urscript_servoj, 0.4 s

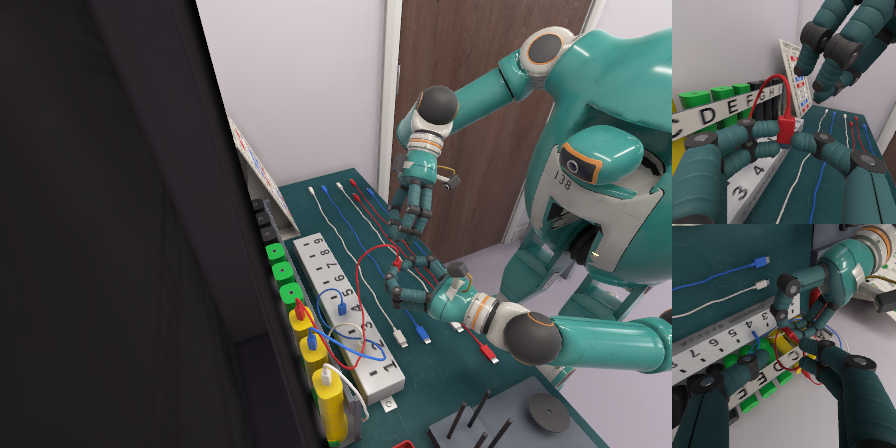R joints 46 38 -22 121 46 -88 -15, 505 -104 220, 56 38 -73, 14 83 54, 32, tips 0 -25 146, 12 24 147, -12 24 147. L joints 34 7 -13 85 83 -51 27, 533 -76 166, 34 -94 -8, -94 -34 1, 10, tips 0 15 129, 12 -12 130, -12 -11 131. Torso joints 484. Base. Camera 808 253 633, -34 -68 -65, -88 47 -4
servoj([0.8042, 0.6596, -0.3774, 2.1128, 0.8085, -1.5413, -0.2643]) # right
rq_move(190) # right
set_thumb([0.000, -0.025, 0.146]) # right
set_index([0.012, 0.024, 0.147]) # right
set_middle([-0.012, 0.024, 0.147]) # right
servoj([0.5941, 0.1219, -0.2327, 1.4798, 1.4511, -0.8837, 0.4661]) # left
rq_move(235) # left
set_thumb([0.000, 0.015, 0.129]) # left
set_index([0.012, -0.012, 0.130]) # left
set_middle([-0.012, -0.011, 0.131]) # left
set_torso([0.484])
set_base([0.000, 0.000, 0.0000])

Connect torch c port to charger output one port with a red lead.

servoj([0.8090, 0.6468, -0.4331, 2.0921, 0.7408, -1.5146, -0.3340]) # right
rq_move(191) # right
set_index([0.012, 0.024, 0.146]) # right
servoj([0.5943, 0.0734, -0.2219, 1.4356, 1.4848, -0.8510, 0.4088]) # left
rq_move(255) # left
set_thumb([0.000, 0.006, 0.125]) # left
set_index([0.012, -0.003, 0.125]) # left
set_middle([-0.012, -0.006, 0.129]) # left
set_base([0.000, 0.000, 0.0001])
